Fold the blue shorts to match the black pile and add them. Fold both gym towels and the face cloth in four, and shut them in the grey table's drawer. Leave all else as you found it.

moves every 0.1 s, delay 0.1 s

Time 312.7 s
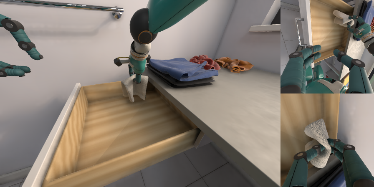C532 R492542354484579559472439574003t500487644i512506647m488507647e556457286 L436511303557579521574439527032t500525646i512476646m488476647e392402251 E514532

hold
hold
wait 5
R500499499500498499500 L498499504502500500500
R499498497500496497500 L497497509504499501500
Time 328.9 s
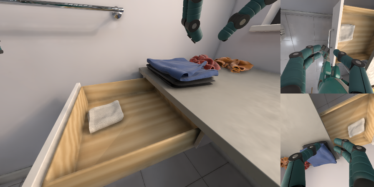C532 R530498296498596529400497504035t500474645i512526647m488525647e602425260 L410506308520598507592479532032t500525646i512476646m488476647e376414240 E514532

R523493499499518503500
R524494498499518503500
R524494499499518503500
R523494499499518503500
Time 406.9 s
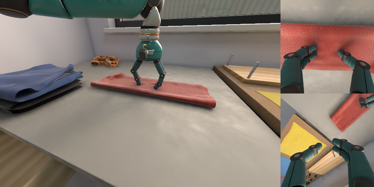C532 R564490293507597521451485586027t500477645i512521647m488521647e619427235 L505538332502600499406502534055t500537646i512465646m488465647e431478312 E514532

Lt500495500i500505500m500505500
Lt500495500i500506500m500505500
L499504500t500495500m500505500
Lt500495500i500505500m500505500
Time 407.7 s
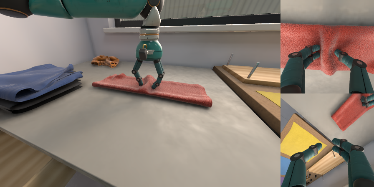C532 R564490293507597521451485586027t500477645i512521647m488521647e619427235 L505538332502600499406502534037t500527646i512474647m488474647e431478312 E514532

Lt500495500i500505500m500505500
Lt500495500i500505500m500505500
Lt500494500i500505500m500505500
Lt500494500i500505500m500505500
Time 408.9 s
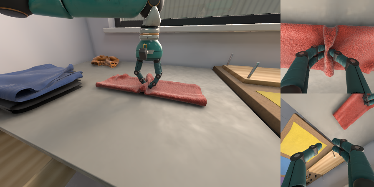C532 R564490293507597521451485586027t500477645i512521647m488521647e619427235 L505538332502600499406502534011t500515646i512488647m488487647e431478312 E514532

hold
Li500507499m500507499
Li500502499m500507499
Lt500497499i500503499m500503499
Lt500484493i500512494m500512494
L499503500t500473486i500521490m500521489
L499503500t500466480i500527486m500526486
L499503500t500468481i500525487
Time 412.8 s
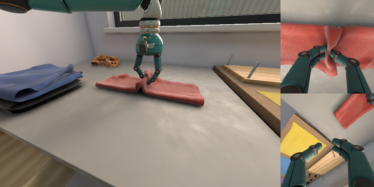C532 R564490293507597521451485586027t500477645i512521647m488521647e619427234 L505532332502600499406502534003t500512645i512493646m488491646e431475313 E514532

L501467500
L500467500
L500467500
L500467500
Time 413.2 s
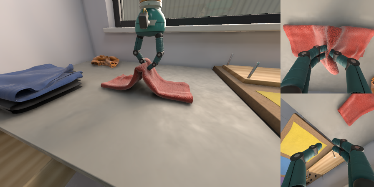C532 R564490293507597521451485586027t500477645i512521647m488521647e619427234 L504518332502600499406502534003t500512645i512493646m488491646e431469314 E514532

L500467500
L500466500e501476500
L500467499e499471499
L499467499e499468498
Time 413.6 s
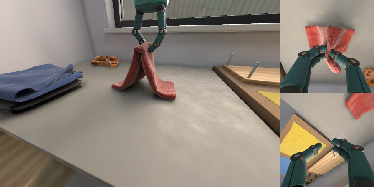C532 R564490293507597521451485586027t500477645i512521647m488521647e619427234 L504504332502600499406502534003t500512645i512493646m488491646e432460314 E514532

L499468499e500470497
L500467499e501470496
L499467499e501471495
L499468499e500472494
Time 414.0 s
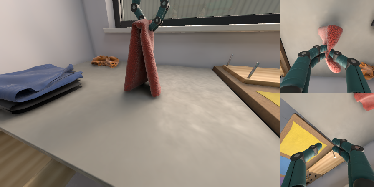C532 R564490293507597521451485586027t500477645i512521647m488521647e619427234 L504490331502600499406502534003t500512645i512493646m488491646e432447313 E514532

L499471498e500472493
L499477498e500476493
L499481499e500481494
L500487499e502487496
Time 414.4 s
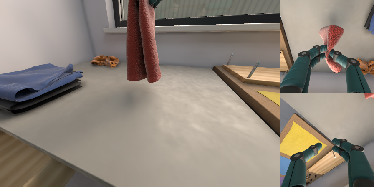C532 R564490293507597521451485586027t500477645i512521647m488521647e619427234 L504477331502600499406502534003t500512645i512493646m488491646e432435310 E514532

L500494500e501494498
hold
hold
hold
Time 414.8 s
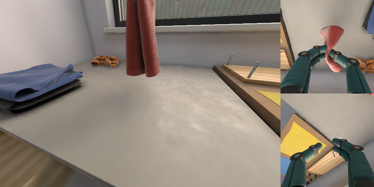C532 R564490293507597521451485586027t500477645i512521647m488521647e619427234 L504473331502600499406502534003t500512645i512493646m488491646e433431309 E514532

hold
hold
hold
hold
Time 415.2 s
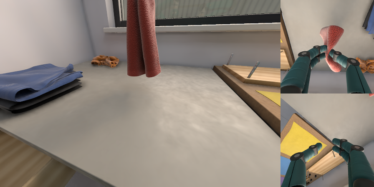C532 R564490293507597521451485586027t500477645i512521647m488521647e619427234 L504473331502600499406502534003t500512645i512493646m488491646e433431309 E514532

hold
hold
hold
hold
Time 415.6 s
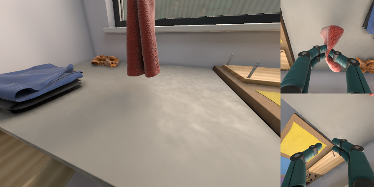C532 R564490293507597521451485586027t500477645i512521647m488521647e619427234 L504474331502600499406502534003t500512645i512493646m488491646e433431309 E514532

B500500502
B499500510
B497500520
R499500500 B495500531
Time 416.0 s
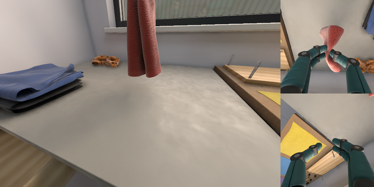C531 R568491295507598521451485586027t500477645i512521647m488521647e623428236 L508474333502600499406502534003t500512645i512493646m488491646e437432311 E514532

B493501541
B492501550
B491501558
B491500566
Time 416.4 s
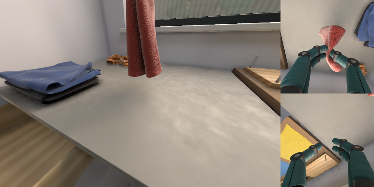C532 R564492296506598521448485584027t500477645i512521647m488521647e620429239 L503475332502600499405502531003t500512645i512493646m488491646e432433308 E514532

Lt500471482 B490500571
B489500576
B488500579
B487501581
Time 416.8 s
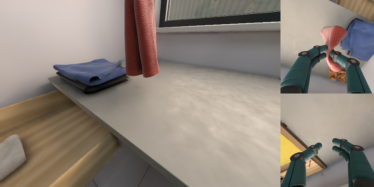C532 R565492298506598521447485583027t500477645i512521647m488521647e623429242 L504475333502600499405502530002t500511644i512493646m488491646e433433308 E514532

B488501581
B488500579
B489500575
B489500571
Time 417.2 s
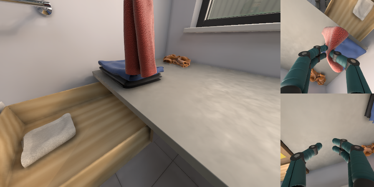C531 R560489300507598521449485584027t500477645i512521647m488521647e617426243 L499472336502600499405502532002t500511644i512494646m488492646e429430312 E514532

B490500566
Lt500472483 B491501558
B493501550
B494500542
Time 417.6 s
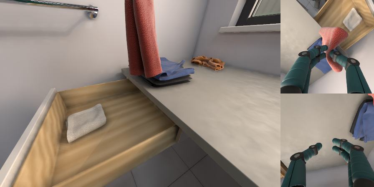C531 R565490301507598521449485585027t500477645i512521647m488521647e621427244 L504473337502600499405502532001t500511644i512494646m488492646e434431314 E514532

B496500531
B497500521
B498500510
hold
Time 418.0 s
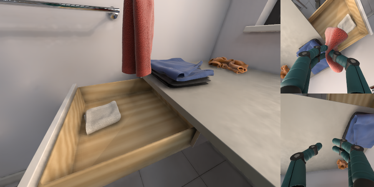C531 R569493296507598521450485585027t500477645i512521647m488521647e625430238 L509476333502600499406502533001t500511644i512494646m488492646e438434310 E514532

hold
hold
hold
hold
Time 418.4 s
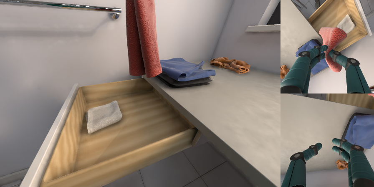C531 R570493296507597521450485585027t500477645i512521647m488521647e625430237 L510476333502600499406502533001t500511644i512494646m488492646e439434311 E514532

hold
hold
hold
hold
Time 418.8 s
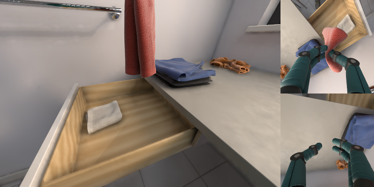C531 R570493296507597521450485585027t500477645i512521647m488521647e625430237 L510476333502600499406502533001t500511644i512494646m488492646e439434311 E514532

hold
hold
hold
hold
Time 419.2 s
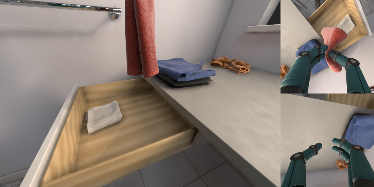C531 R570493296507597521450485585027t500477645i512521647m488521647e625430237 L510476333502600499406502533001t500511644i512494646m488492646e439434311 E514532

hold
hold
hold
hold
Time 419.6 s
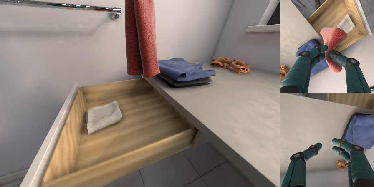C531 R570493296507597521450485585027t500477645i512521647m488521647e625430237 L510476333502600499406502533001t500511644i512494646m488492646e439434311 E514532

hold
hold
hold
hold
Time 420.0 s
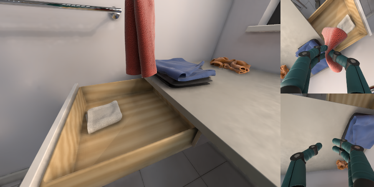C531 R570493296507597521450485585027t500477645i512521647m488521647e625430237 L510476333502600499406502533001t500511644i512494646m488492646e439434311 E514532

hold
hold
hold
hold
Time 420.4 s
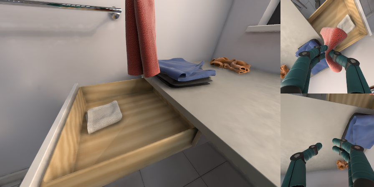C531 R570493296507597521450485585027t500477645i512521647m488521647e625430237 L510476333502600499406502533001t500511644i512494646m488492646e439434311 E514532

hold
hold
hold
hold
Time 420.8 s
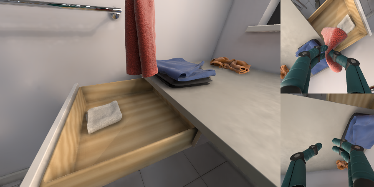C531 R570493296507597521450485585027t500477645i512521647m488521647e625430237 L510476333502600499406502533001t500511644i512494646m488492646e439434311 E514532

hold
hold
hold
hold
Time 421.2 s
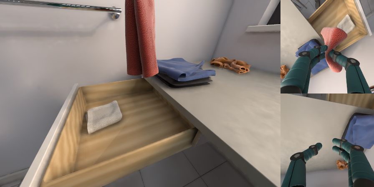C531 R570493296507597521450485585027t500477645i512521647m488521647e625430237 L510476333502600499406502533001t500511644i512494646m488492646e439434311 E514532

hold
hold
hold
hold
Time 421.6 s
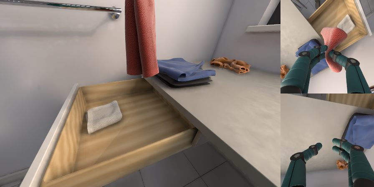C531 R570493296507597521450485585027t500477645i512521647m488521647e625430237 L510476333502600499406502533001t500511644i512494646m488492646e439434311 E514532

hold
hold
hold
hold
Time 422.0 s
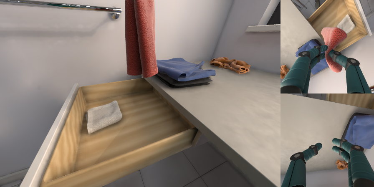C531 R570493296507597521450485585027t500477645i512521647m488521647e625430237 L510476333502600499406502533001t500511644i512494646m488492646e439434311 E514532

hold
L497502502501502500500
L493504505502505501500
L488506508502507502500
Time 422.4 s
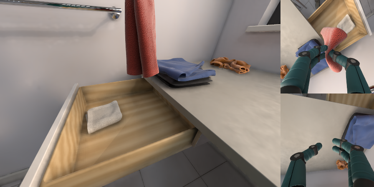C531 R570493296507597521450485585027t500477645i512521647m488521647e625430237 L509476333502600500406502535001t500511644i512494646m488492646e438434311 E514532

L485508509503509502500
L483512512505512502500
L482514514505515503500
L482517516505515504500
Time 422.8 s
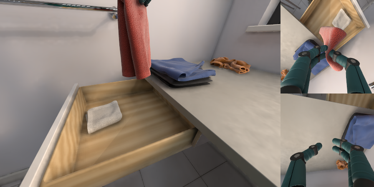C531 R570493296507597521450485585027t500477645i512521647m488521647e625430237 L503480337499600505412497547001t500511644i512494646m488492646e434436311 E514532

L484519517505515505500
L487520518505515505500
L490520519506515505500
L491521518506515505500
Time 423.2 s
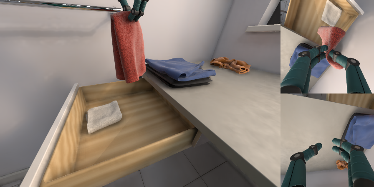C531 R570493296507597521450485585027t500477645i512521647m488521647e625430237 L496488345495599513425487565001t500511644i512494646m488493646e429440311 E514532

L491522518505515505500
L491525518505515505500
L492527517505514505500
L493529515505513505500
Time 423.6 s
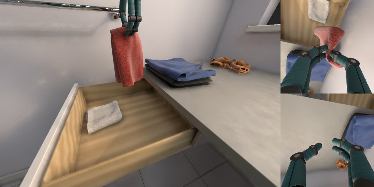C531 R570493296507597521450485585027t500477645i512521647m488521647e625430237 L492498353491597522443477579000t500511644i512494646m488493646e428444312 E514532

L495531512505511505500
L497532509504509505500
L498532507504508504500
L499529505503506503500
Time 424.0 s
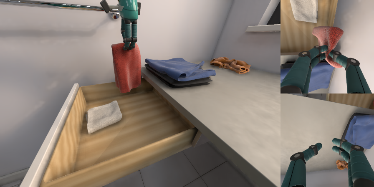C531 R570493296507597521450485585027t500477645i512521647m488521647e625430237 L490511359488595530459468585000t500511644i512494646m488493646e427450313 E514532

L500525503502504503500e504509502
L501518501502503502500e503505501
L501513500
L500507500
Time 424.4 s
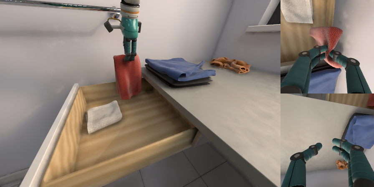C531 R570493296507597521450485585027t500477645i512521647m488521647e625430237 L490522360487593534466463587000t500511644i512494646m488493646e428454314 E514532

hold
hold
hold
hold
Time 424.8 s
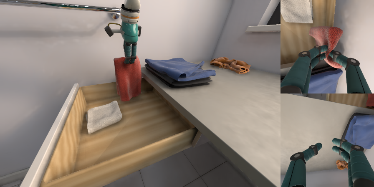C531 R570493296507597521450485585027t500477645i512521647m488521647e625430237 L490524360487593535467463587000t500511644i512494646m488493646e428456314 E514532

hold
hold
hold
hold
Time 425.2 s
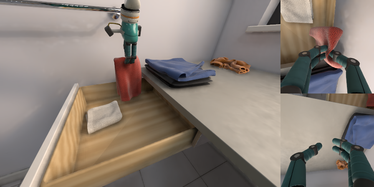C531 R570493296507597521450485585027t500477645i512521647m488521647e625430237 L490524360487593535466463587000t500511644i512494646m488493646e428456314 E514532

hold
hold
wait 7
L500500500501501501500
L500502503502501501500
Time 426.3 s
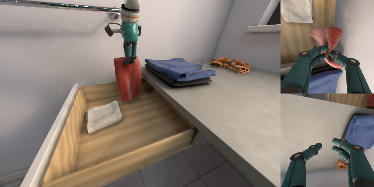C531 R570493296507597521450485585027t500477645i512521647m488521647e625430237 L490524360487593535467463587000t500511644i512494646m488493646e428456314 E514532

L500504505503501501500
L500509505505500502500
L502512503507500503500
L504513495507500503500
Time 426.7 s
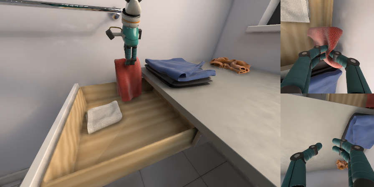C531 R570493296507597521450485585027t500477645i512521647m488521647e625430237 L490527362485590540468457585000t500511644i512494646m488494646e429457314 E514532

L506512486505500502500
L508513482504501501500
L508512482503501501500
L507513482503500501500
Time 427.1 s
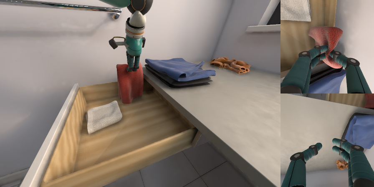C531 R570493296507597521450485585027t500477645i512521647m488521647e625430237 L492532357483587547470450581000t500511644i512494646m488494646e432460315 E514532

L507513483503500501500
L507515483503500501500
L507515483503500501500
L507515483503500501500e512507501
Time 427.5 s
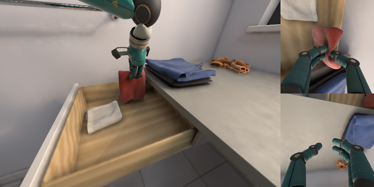C531 R570493296507597521450485585027t500477645i512521647m488521647e625430237 L495538350481584550470446579000t500511644i512495646m488494646e435463315 E514532

L507514484503500501500
L507514484502500501500
L506515484502500502500
L506516484503500501500
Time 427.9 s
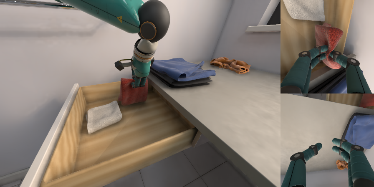C531 R570493296507597521450485585027t500477645i512521647m488521647e625430237 L498544343480582553471443577000t500511644i512495646m488494646e440467316 E514532

L506515484503500501500
L506515483502500501500
L506515483502500501500
L507515484503500501500
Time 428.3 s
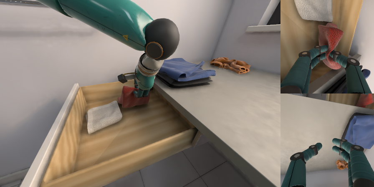C531 R570493296507597521450485585027t500477645i512521647m488521647e625430237 L501551335479580556472440575000t500511644i512495646m488494645e445473315 E514532

L506514484503500501500
L506515484502500501500
L506515484502500501500
L506516484502501501500
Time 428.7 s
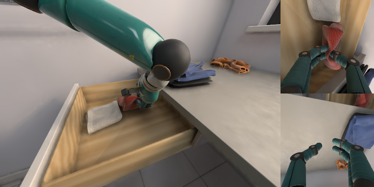C531 R570493296507597521450485585027t500477645i512521647m488521647e625430237 L504557329478578559473437573000t500511644i512495646m488494645e451479314 E514532

L506516484502501501500e515512496
L506516485502500500500e515512495
L506516486
L504515487501500501500
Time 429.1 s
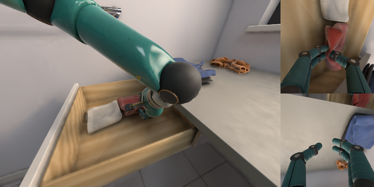C531 R570492296507597521450485585027t500477645i512521647m488521647e625430238 L506564322477576561473435571000t500511644i512495646m488494645e457484312 E514532

L503513489
L503509493
L502507495
L501504497
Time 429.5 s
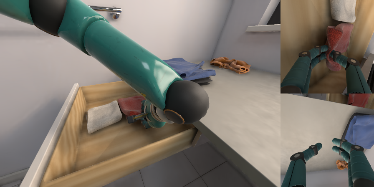C531 R570493296507597521450485585027t500477645i512521647m488521647e625430237 L508569318477575561474434571000t500511644i512495646m488494645e461490310 E514532

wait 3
Lt500475485i500518490m500519490
Lt500490494i500503496m500504496
Lt500508500i500486500m500487500
Lt500515501i500481501m500482501
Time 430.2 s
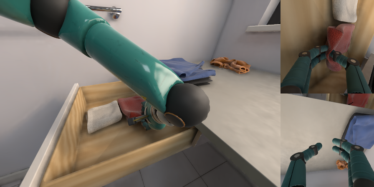C531 R570493296507597521450485585027t500477645i512521647m488521647e625430237 L508570317477575561474434571000t500512644i512494645m488493645e461490310 E514532

Lt500517502i500480502m500481502
Lt500512501i500487501m500488501
Lt500504500i500495500m500495500
Li500501500m500500499
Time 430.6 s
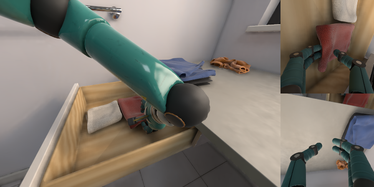C531 R570493296507597521450485585027t500477645i512521647m488521647e625430237 L508570317477575561474434571035t500527645i512475647m488475647e461490310 E514532

Lt500498500i500501500m500501500
L500499500i500501500
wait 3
L500499500
hold
